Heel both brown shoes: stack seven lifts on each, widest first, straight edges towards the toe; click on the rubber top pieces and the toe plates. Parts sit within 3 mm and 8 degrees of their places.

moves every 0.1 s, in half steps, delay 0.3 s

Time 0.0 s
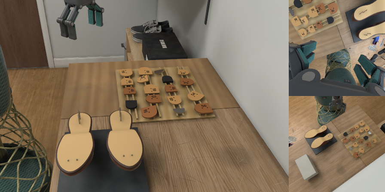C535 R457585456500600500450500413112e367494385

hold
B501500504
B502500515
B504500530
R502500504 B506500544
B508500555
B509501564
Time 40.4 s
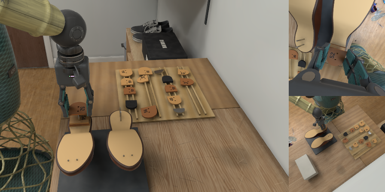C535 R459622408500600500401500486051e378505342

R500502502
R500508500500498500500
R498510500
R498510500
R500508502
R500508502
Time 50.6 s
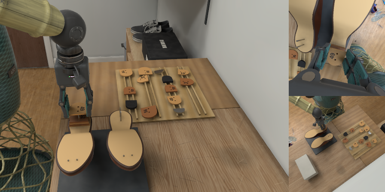C535 R459622408500600500401500485048e378506341

R498508500
R498508500
R500510502
hold
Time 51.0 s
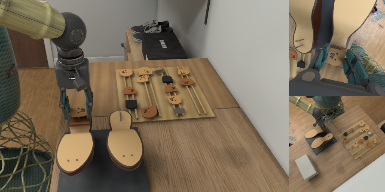C535 R459624408500600500401500485048e378506342

hold
hold
R500504500
R500512500
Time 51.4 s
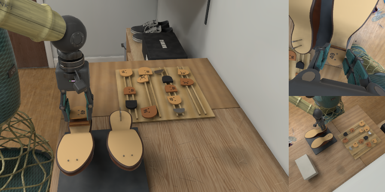C535 R459625408500600500401500485048e380506342

R500514500e508506498
R500510500e508506496
hold
hold
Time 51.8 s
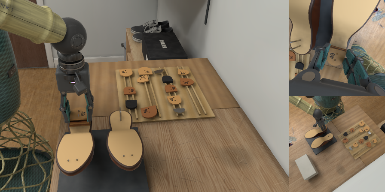C535 R459627408500600500401500485048e381506342

hold
R500500502500500500513
hold
hold
hold
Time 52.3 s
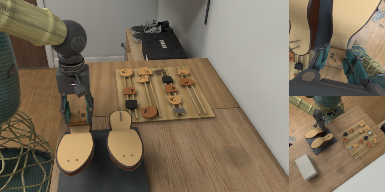C535 R459628408500600500401500485048e381506342

R500494500
R500486500
R500476504500500500496
R503466512
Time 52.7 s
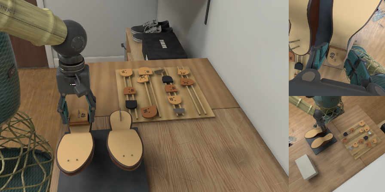C535 R459628408500600500401500485061e381506342

R511464526e503490514
R520474543e523486529
R529488563e546482548
R536498582e565480565
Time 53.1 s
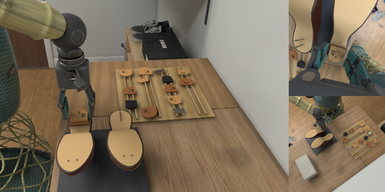C535 R459622410500600500401500485057e379505344

R540510590e576482575
R540522592e582488578
R540532590e584494580
R538542588e584500580
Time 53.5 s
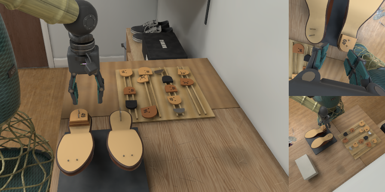C535 R465619422500600500401500485057e388501353

R538546588e582508582
R540548586e578514583
R538548584e574518581
R536546584e570520579
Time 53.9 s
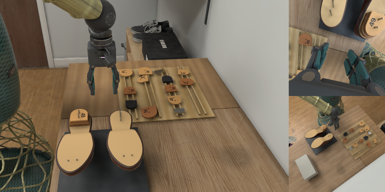C535 R474626442499600499401499486057e407499371

R536544578e562522575
R531540571e553524568
R527534561e543524556
R524528551e536520548
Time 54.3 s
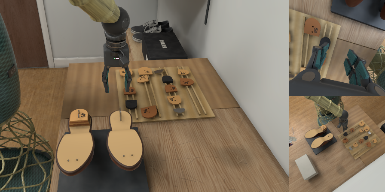C535 R483636461499600499401499485057e424502390

R520524543e528518539
R516518533e521514531
R511514524e515512521
R507508516e509506514
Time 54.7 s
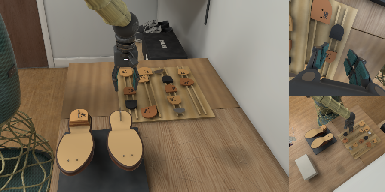C535 R489644474499600500401499486057e434508403

R502504508e504504506
hold
R500500500
hold
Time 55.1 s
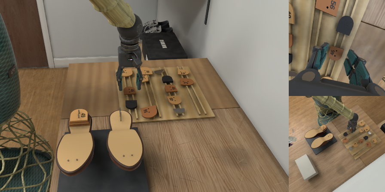C535 R492648480500600500401500486057e438510408

hold
R500508500
R500518498
R500524500
